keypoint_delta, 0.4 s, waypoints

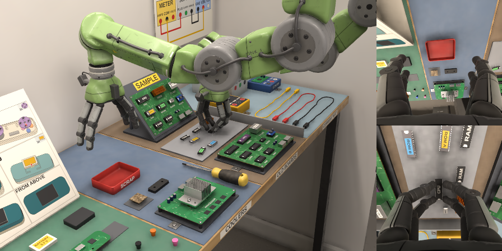R 64 621 1306, 0 100 0, -83 0 56, 11, tips 18 -13 147, 18 14 147, -18 14 146, -18 -14 146. L -213 497 1021, 0 100 0, 66 0 75, 126, tips 18 74 147, 18 -74 147, -18 -74 147, -18 74 147. Base. Camera 647, -1 43 90, 100 3 0

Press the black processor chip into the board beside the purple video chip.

R500502500494500504507500495t500504499i500496499m500496499r500504499 L500500500 B500500500
